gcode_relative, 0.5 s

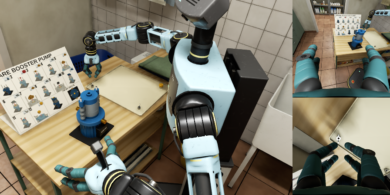R 525 -483 887, -1 1 -100, -99 -13 1, 15, tips 19 -16 131, 19 16 131, -19 16 131, -19 -16 131. L 339 333 1183, 59 -68 -43, -73 -68 8, 112, tips 19 66 131, 19 -66 131, -19 -66 131, -19 66 131. Base. Camera 220 686 1670, -1 -78 -62, -100 -4 8

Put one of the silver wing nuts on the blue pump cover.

T1 G91 G1 X3.8 Y-3.8 Z-14.1 A0.1 B0.0 C-1.8 S15.5
T2 G91 G1 X-0.3 Y0.0 Z0.1
